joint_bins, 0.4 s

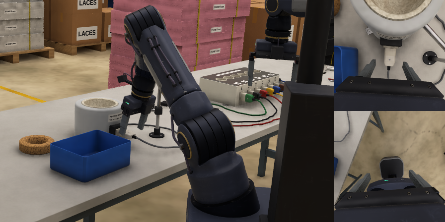R joints -54 26 -14 84 -9 84 43, 377 18 297, 0 0 -100, 0 -100 0, 110. L joints 25 38 11 82 -46 50 61, 551 428 69, 16 21 -97, 80 -60 0, 77. Torso joints 526. Camera -1186 255 650, 96 3 -28, 5 -100 7

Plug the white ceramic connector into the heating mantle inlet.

128 128 128 128 128 128 128 255 115 96 133 141 139 152 129 244 128
